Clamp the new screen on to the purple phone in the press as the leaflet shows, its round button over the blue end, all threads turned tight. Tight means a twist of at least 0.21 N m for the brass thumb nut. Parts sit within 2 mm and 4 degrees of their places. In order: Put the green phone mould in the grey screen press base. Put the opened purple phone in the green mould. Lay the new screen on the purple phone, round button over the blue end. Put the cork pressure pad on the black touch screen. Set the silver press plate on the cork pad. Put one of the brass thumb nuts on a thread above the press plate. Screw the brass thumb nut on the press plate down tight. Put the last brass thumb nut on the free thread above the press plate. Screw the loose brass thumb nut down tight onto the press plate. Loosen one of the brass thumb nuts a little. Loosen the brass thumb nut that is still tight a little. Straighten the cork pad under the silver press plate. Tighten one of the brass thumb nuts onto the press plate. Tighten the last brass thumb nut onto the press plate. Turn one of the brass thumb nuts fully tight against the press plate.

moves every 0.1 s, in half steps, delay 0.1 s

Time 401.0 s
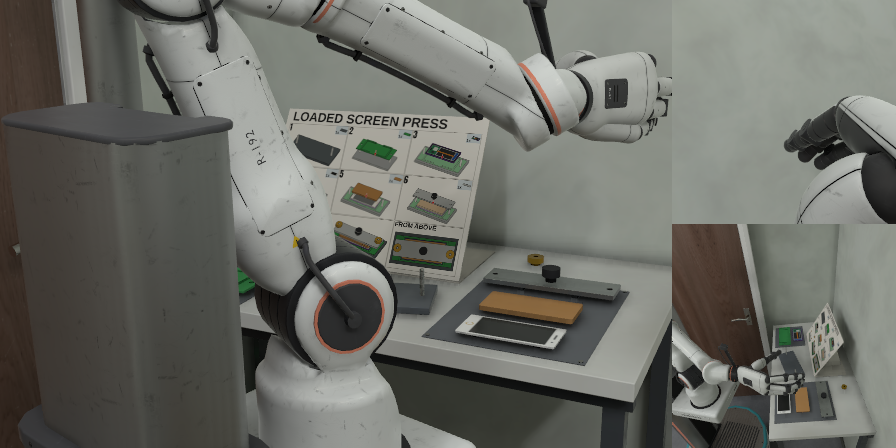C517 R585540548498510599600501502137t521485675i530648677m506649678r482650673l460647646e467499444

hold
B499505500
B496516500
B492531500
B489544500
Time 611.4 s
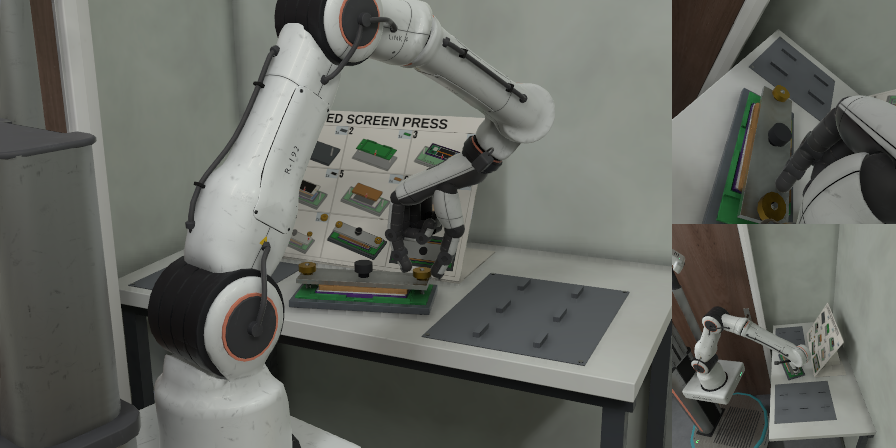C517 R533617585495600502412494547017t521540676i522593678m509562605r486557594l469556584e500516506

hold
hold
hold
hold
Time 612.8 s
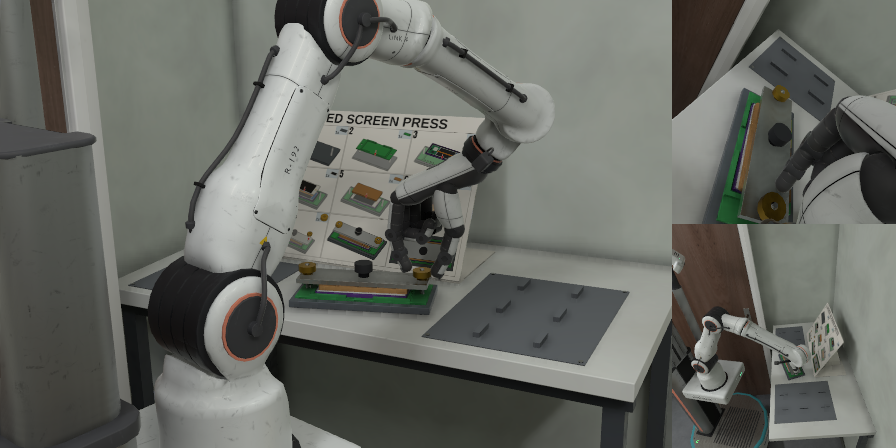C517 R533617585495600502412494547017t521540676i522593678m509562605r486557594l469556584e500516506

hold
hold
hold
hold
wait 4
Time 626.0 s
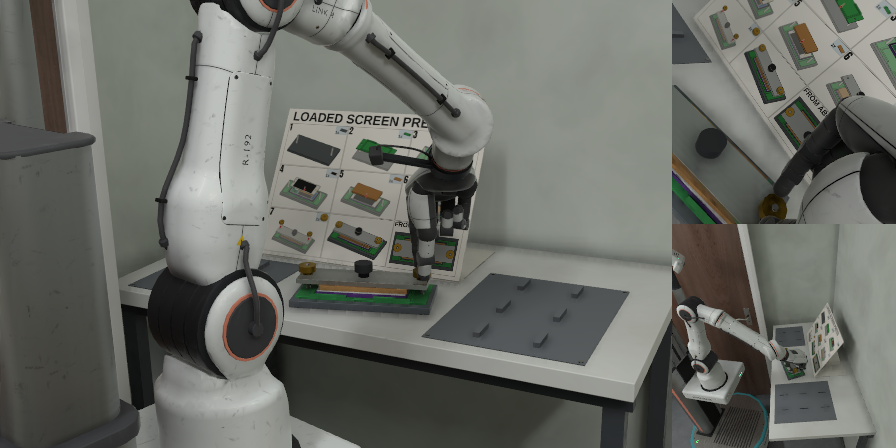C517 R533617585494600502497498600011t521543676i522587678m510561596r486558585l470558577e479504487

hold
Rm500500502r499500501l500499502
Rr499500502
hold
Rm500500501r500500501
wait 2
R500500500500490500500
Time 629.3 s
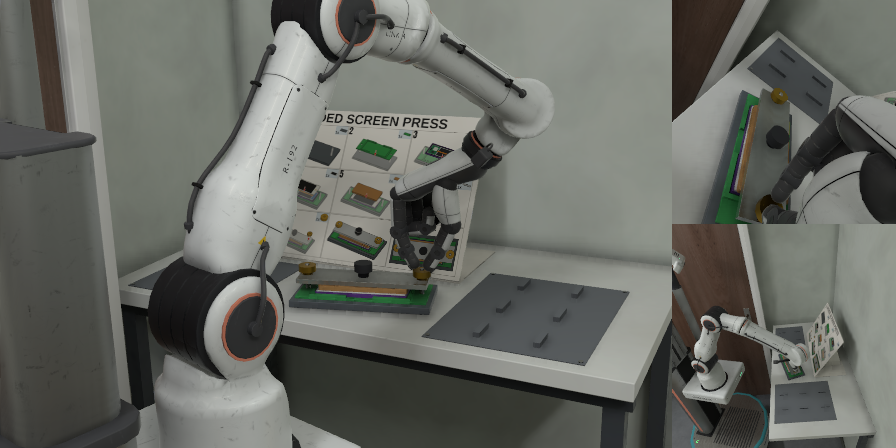C517 R533615584495600502412495548000t522553674i523580676m510563594r486560583l469558576e499515505

Rt499486502i498514502m500497507r500498508l501497505
Rt500488502m500498506r500499507l501498504
Rt500496501m500499505l501499504
hold
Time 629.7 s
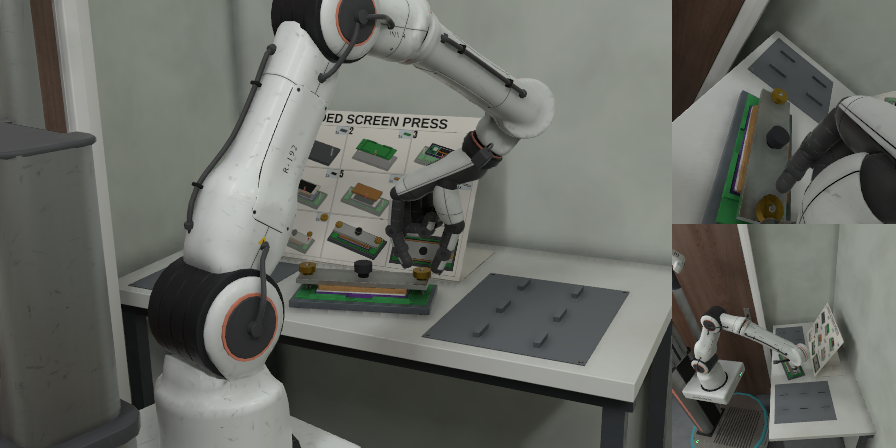C517 R533615584495600502412494548018t521538677i521594678m509559602r486557593l470555582e499515505

Rt500501500m500502502l500501502
Rt500501500
hold
Rm499501501
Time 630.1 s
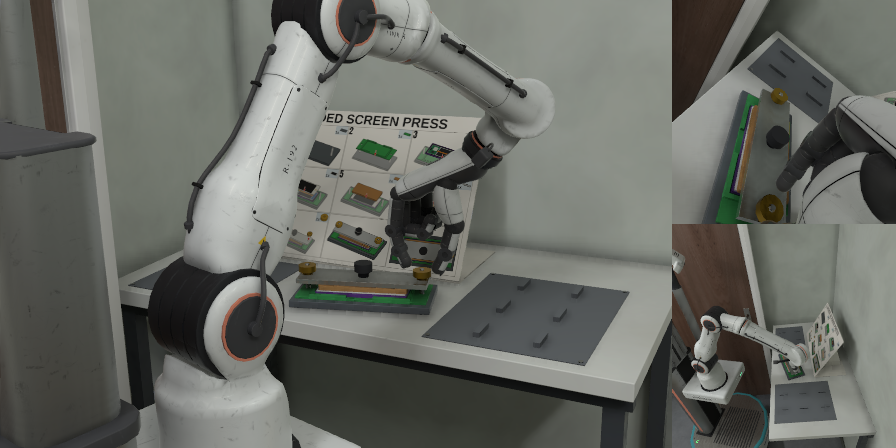C517 R533615584495600502412494548019t521538677i521595678m509561605r486558594l470556584e499515505

hold
hold
R501498498500514500500
R501498498498532499500
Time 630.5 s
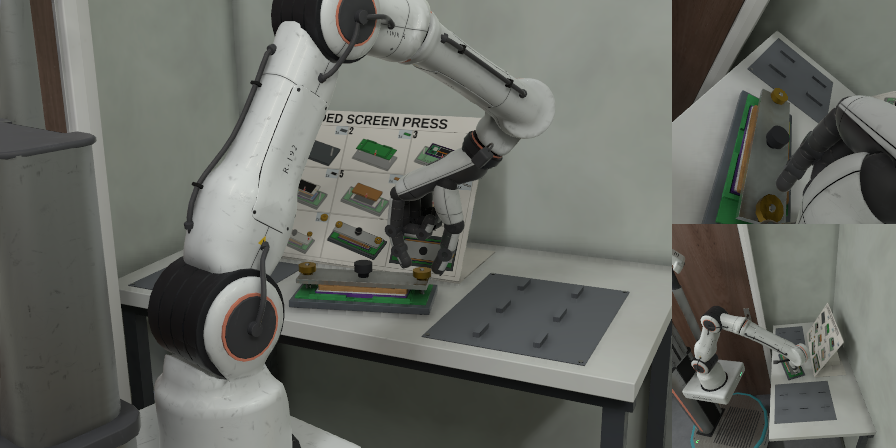C517 R533615584495600502412494547019t521539677i521595678m509561605r486558594l470556585e499515505

R499496497497540501500
R498496499499542502500
R501498498500540500500
R501498498500540500500
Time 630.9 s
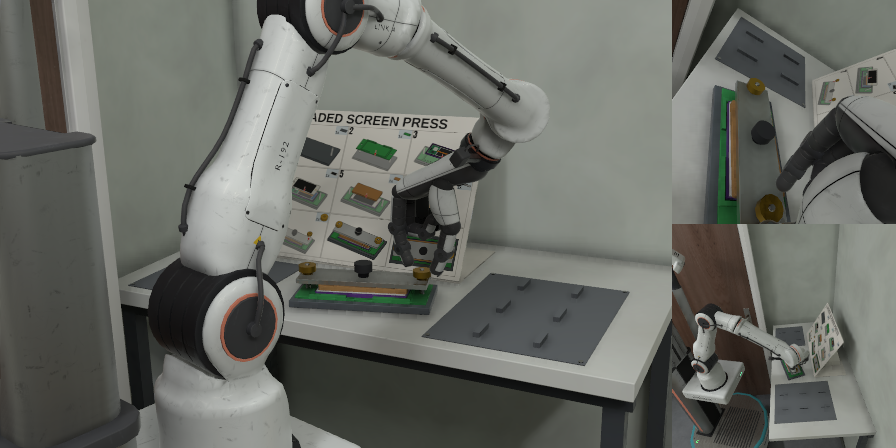C517 R533615584495600501431495572019t521539677i521595678m509562605r486558594l470556585e493511499

R499496497500540500500
R499496496500540500500
R499496496498540499500
R501498498498540499500
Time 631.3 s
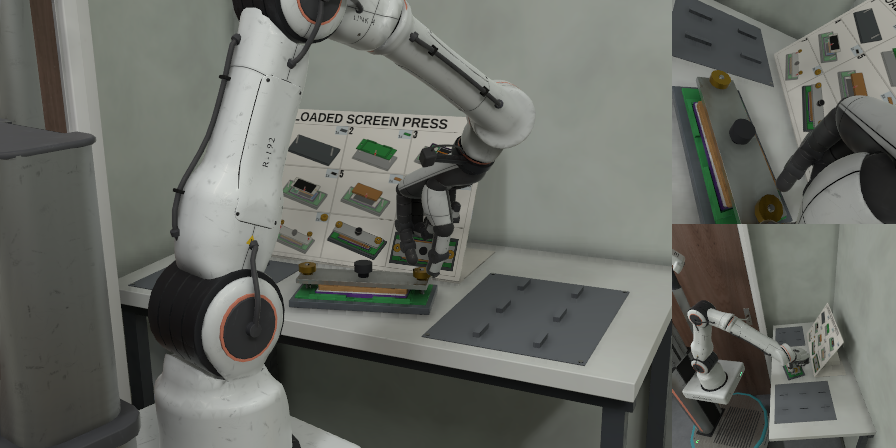C517 R533615584494600501452496588019t521539677i521595678m509562605r486558594l470556585e489508494

R498498499501538498500
R499498497501536498500
R499496497498536499500
R498496499498536499500
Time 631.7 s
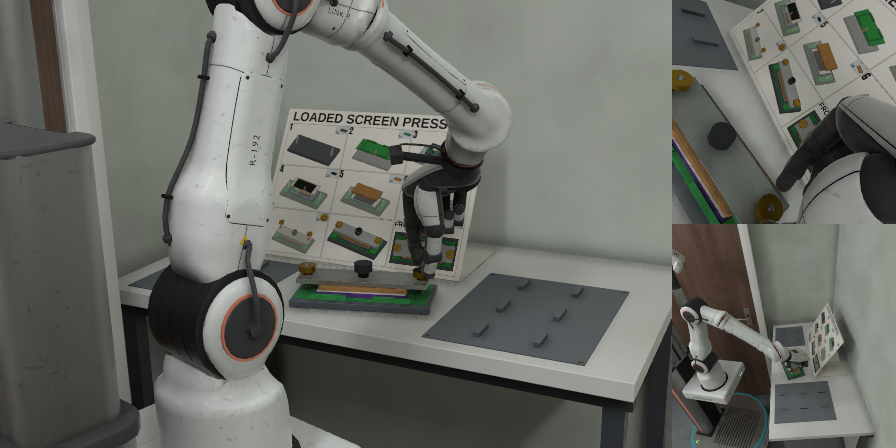C517 R533615584495600501484498599019t521539677i521595678m509562605r486558594l470556585e480505488

R498498499500522500500
R499498497501506498500
hold
hold
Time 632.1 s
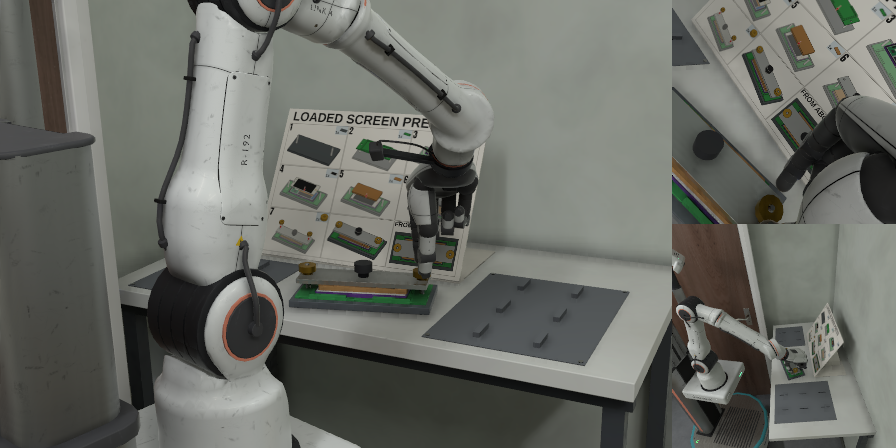C517 R533615584495600501497498600019t521539677i521595678m509562605r486558594l470556585e478504486

hold
hold
hold
Rt500506500i500495500
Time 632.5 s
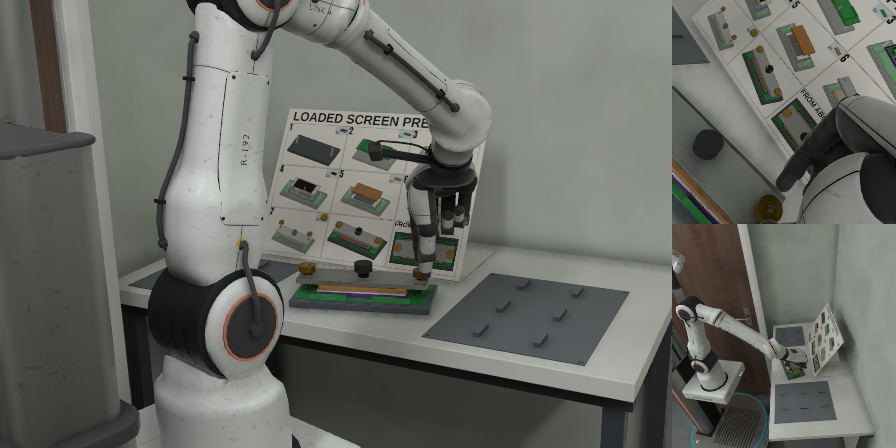C517 R533615584495600501497498600019t521539677i521595678m509562605r486558594l470556585e478504486

hold
Rt500506500i500495500
Rt500505500i500495500
Rt500505500i500495500
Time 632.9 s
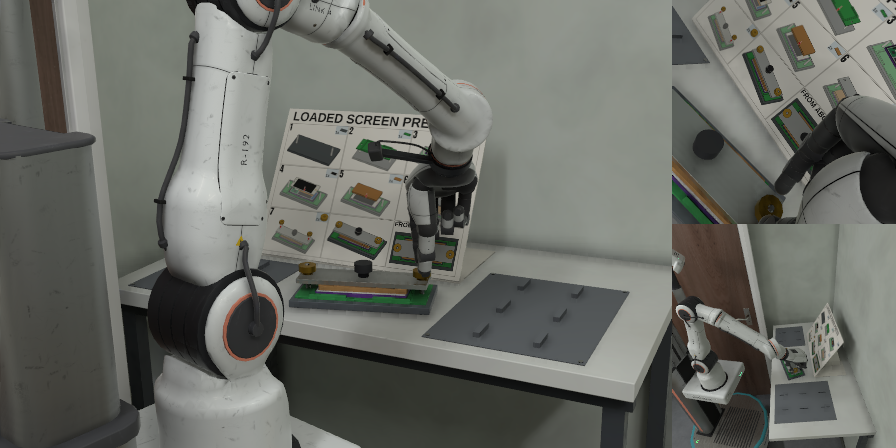C517 R533615584495600501497498600010t522545677i522590678m509562605r486558594l470556585e478504486

Rt500505500i501494500
Rt500505500i501494500
Rt500505500i501494500
Rt500506500i500494500
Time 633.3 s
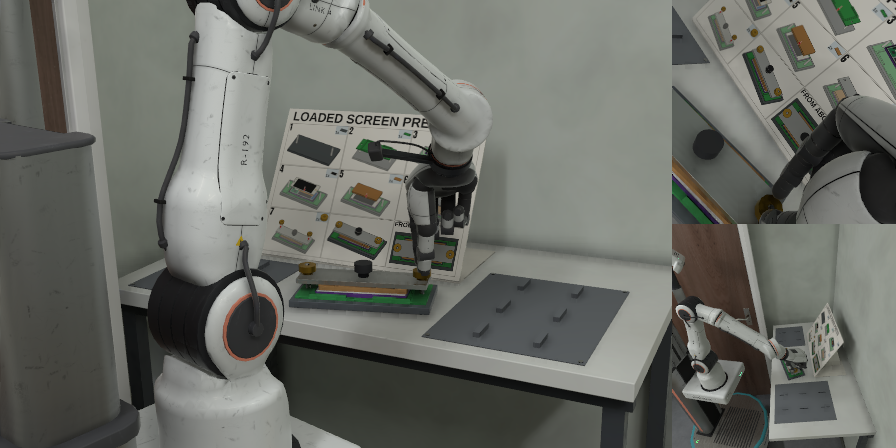C517 R533615584495600501497498600002t522550677i523583678m508562605r486558594l470556585e478504486

Rt500506499i500494500
R500500500t499507499i500494500
Rt500504499i501496499
Rt500508497i501492496m501500497r500500497l501500498
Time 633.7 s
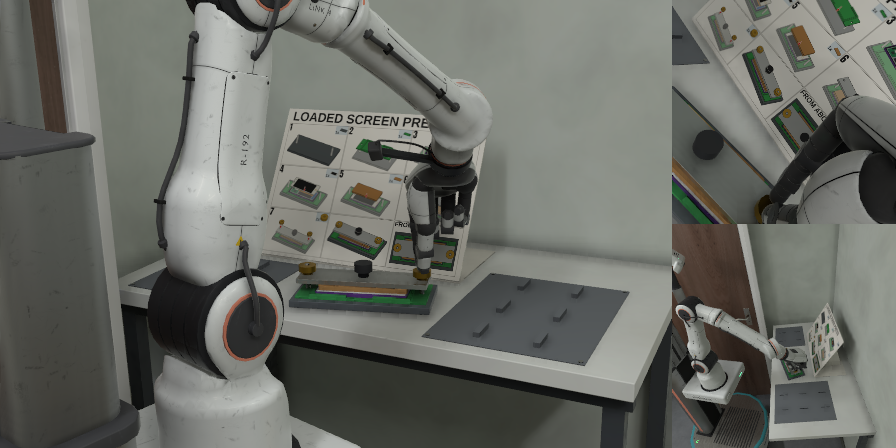C517 R533615584495600501497499600000t522555677i523577679m508562605r486558594l470556585e478504486

R501500498t501514495i502487494m501500495r500500496l501500496
Rt501515494i503485494r500500496
Rt501513495i502487495m500500495r500500496l501501496
Rt500508497i501491497m500500496r500500496l501501496
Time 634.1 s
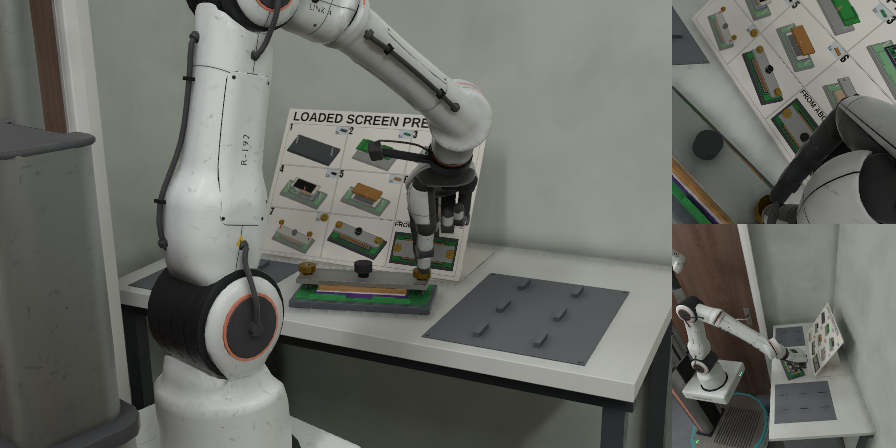C517 R533615585495600501497499600000t522555677i523578678m509562601r486557590l470556581e478504486

R499498497t500507498i501493498m500500496r500500496
Rm500500496r500501496l500501497
Rm500500496r499501496l500501497
Rm500500496l500501497
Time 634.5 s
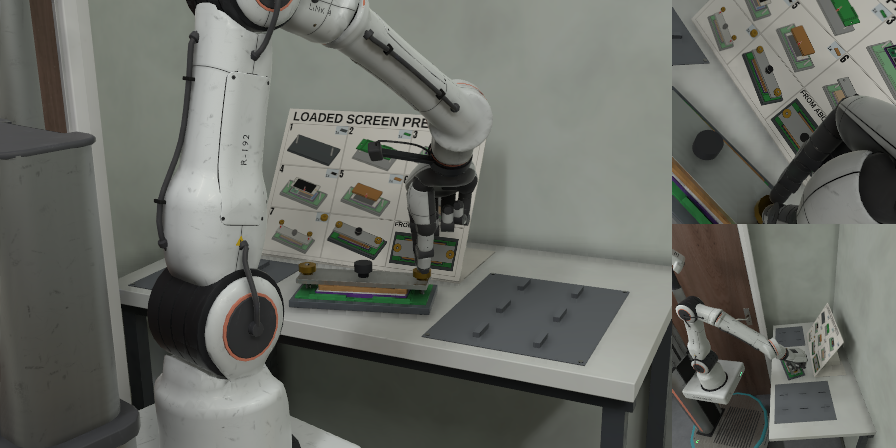C517 R533615585495600502497498600000t521555677i523578679m509562596r486557585l470557577e478504486

Rm500501496r499501497l500501498
hold
Rt501505498i501495498m500501500r500501500
Rt500495499i500504499m500501504r500499503l501499502
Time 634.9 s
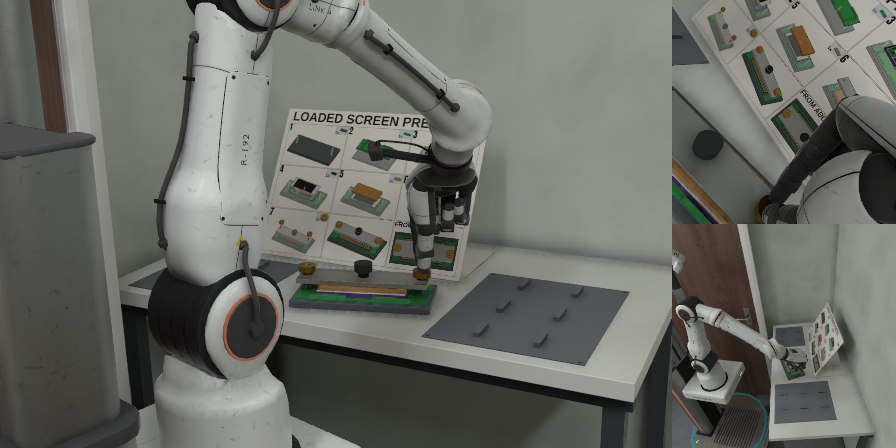C517 R533615584495600502497498600000t522555677i523578679m509563591r486559581l469559574e478504486

Rt500485500i498516500m500499506r500499509l501497508
Rt499482501i498517500m499498511r500499507l501498506
Rt500487501l500499503
Rm499500507r500500503l500500502
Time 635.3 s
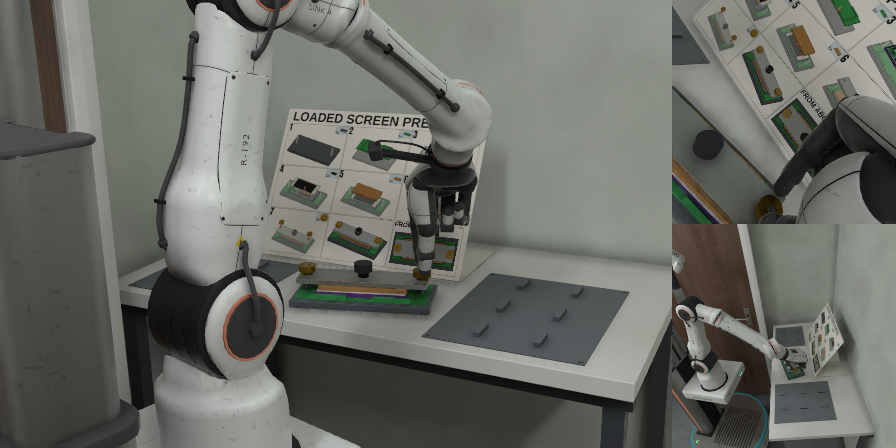C517 R533615584495600501497498600013t521542676i522591678m509562598r486557589l470556580e478504486

Ri500502500m500500503r500500503l500500502
Rt500499500r500500503l500500502
Rr500500503l500500502
Rr500500502l501500502
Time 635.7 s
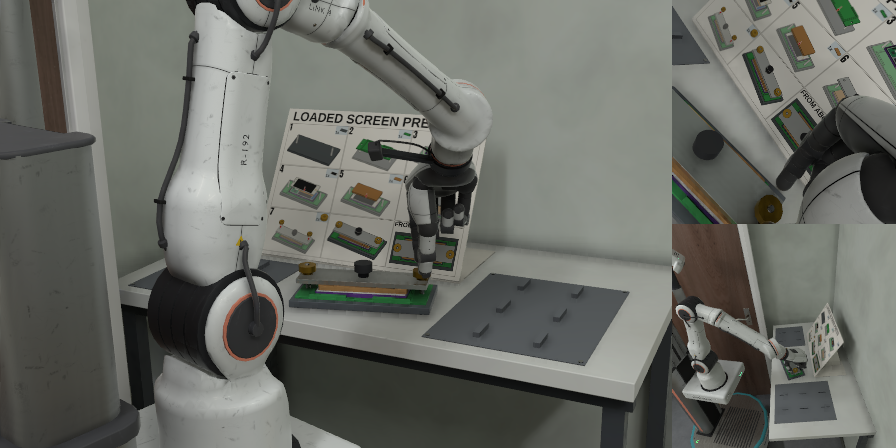C517 R533615584495600501497498600021t521537677i522596678m509562605r486557592l469556582e478504486

R499500497499508497500
R495502496496522492500
R491502497496532492500
R494502498499534496500
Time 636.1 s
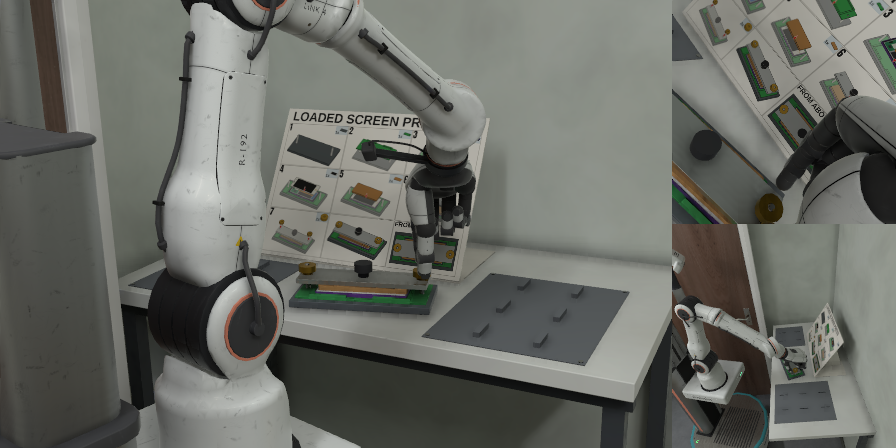C517 R533616584498600500508500600021t521537677i522596678m509562605r486557594l470556584e474503483

R499504497501534496500
R499504497501534498500
R499502497501532498500
R498504499501530498500
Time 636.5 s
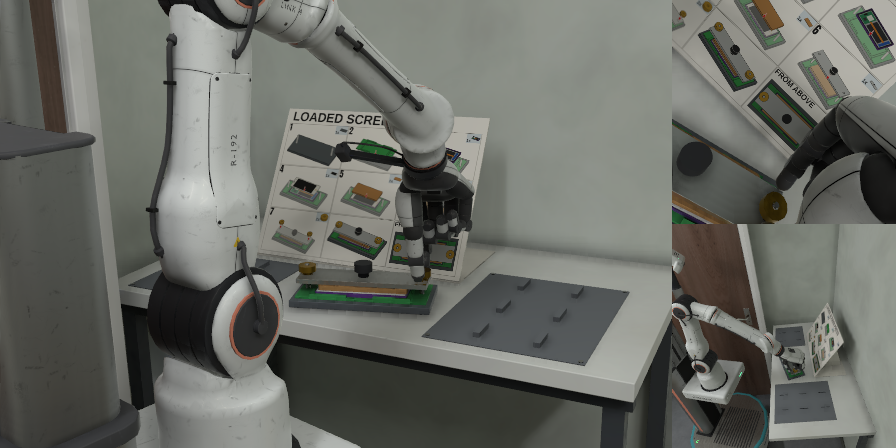C517 R532617584500600500531500595021t521537677i522596678m509562605r486557594l470556584e471503480

R498502499501530498500
R500502500498528499500
R500500500498526499500
R501502498501526498500
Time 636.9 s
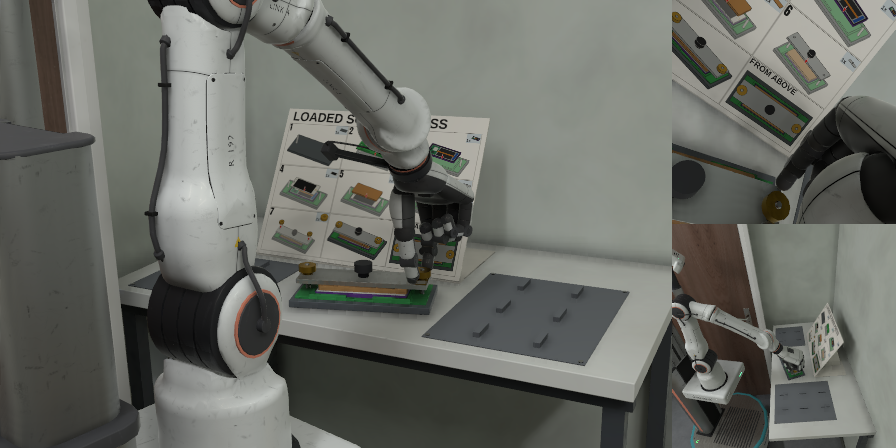C517 R532617584500600500552500585021t521537677i522596678m509562605r486557594l470556584e469503479

R499500497501528498500
R498500499500522500500
R501500498498512499500
hold
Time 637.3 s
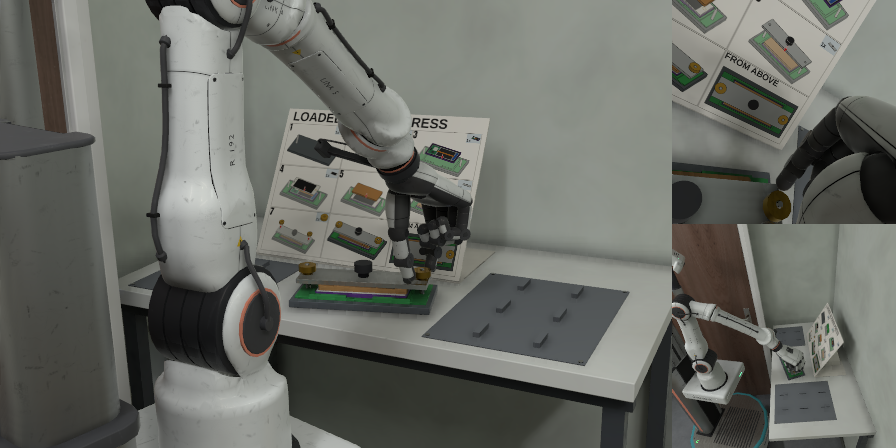C517 R532618584500600501568499573021t521537677i522596678m509562605r486557594l470556584e469503479

R501498498
Rt500506500i500495500
hold
Ri500495500
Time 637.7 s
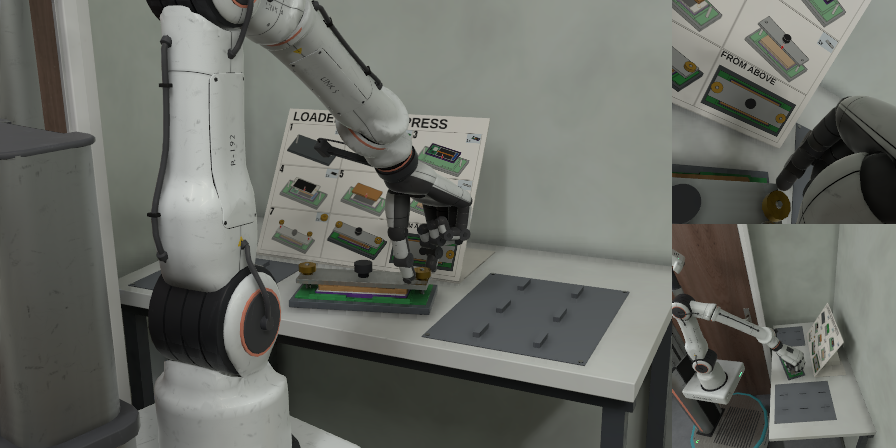C517 R532618584501600500568500573020t521538677i522595678m509562605r486557594l470556584e469503479

Rt500505500i500495500
Ri500498500
Rt500501500i499500500
Rt500504498i500494498m500500499r500500499
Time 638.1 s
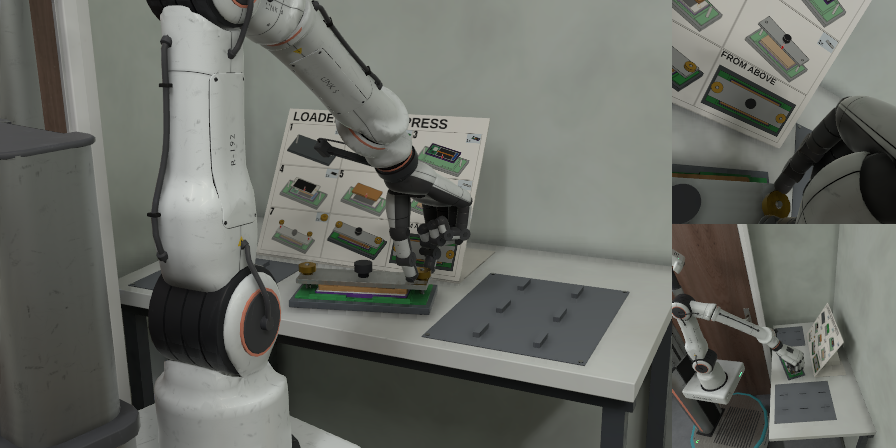C517 R532618584501600500568500573012t521544677i522592679m509562605r486557594l470556584e469503479

Rt500508497i501489497m500500496r500500496l500500497
Rt501512497i502485496m500500495l501500496
Ri502487496m500500495r500500496
R499498497500494500500m500500495r500500496l501501496
R499500497500484500500m500500496r500500496
